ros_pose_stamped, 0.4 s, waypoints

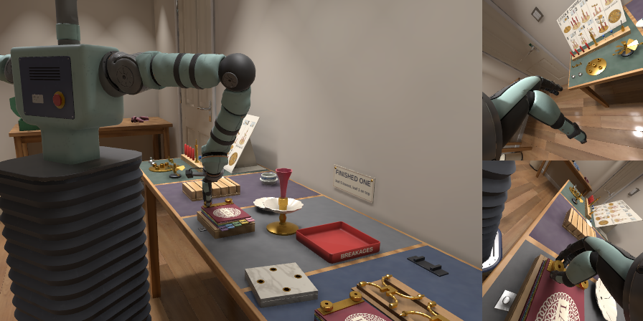R 207 -340 866, -1 0 -100, 77 64 -1, 17, tips 14 24 104, 19 55 105, 4 53 104. L 378 413 1105, 0 0 -100, -100 0 0, 81, tips 13 10 103, 18 -89 104, 3 -90 105. Base. Camera -794 -1026 1289, 85 48 -23, 49 -87 0
right_pose: {position: {x: 0.2067, y: -0.3396, z: 0.8657}, orientation: {x: -0.423, y: -0.906, z: 0.002, w: 0.004}}
right_gripper: {position: 0.0170}
right_thumb: {thumb_x: 0.0139, thumb_y: 0.0243, thumb_z: 0.1039}
right_index: {index_x: 0.0188, index_y: 0.0547, index_z: 0.1053}
right_middle: {middle_x: 0.0036, middle_y: 0.0531, middle_z: 0.1044}
left_pose: {position: {x: 0.3776, y: 0.4133, z: 1.1055}, orientation: {x: 0.707, y: -0.707, z: -0.001, w: 0.002}}
left_gripper: {position: 0.0806}
left_thumb: {thumb_x: 0.0127, thumb_y: 0.0104, thumb_z: 0.1033}
left_index: {index_x: 0.0178, index_y: -0.0891, index_z: 0.1043}
left_middle: {middle_x: 0.0034, middle_y: -0.0895, middle_z: 0.1052}
base: {forward: 0.0000, left: 0.0000, turn_left: 0.000}

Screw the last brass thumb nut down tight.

right_pose: {position: {x: 0.2058, y: -0.3388, z: 0.8664}, orientation: {x: -0.754, y: -0.656, z: 0.000, w: 0.002}}
right_gripper: {position: 0.0027}
right_thumb: {thumb_x: 0.0162, thumb_y: 0.0419, thumb_z: 0.0979}
right_index: {index_x: 0.0170, index_y: 0.0420, index_z: 0.1014}
right_middle: {middle_x: 0.0038, middle_y: 0.0486, middle_z: 0.1027}
left_pose: {position: {x: 0.3784, y: 0.4136, z: 1.1055}, orientation: {x: 0.707, y: -0.708, z: 0.000, w: -0.001}}
base: {forward: 0.0002, left: 0.0000, turn_left: 0.000}
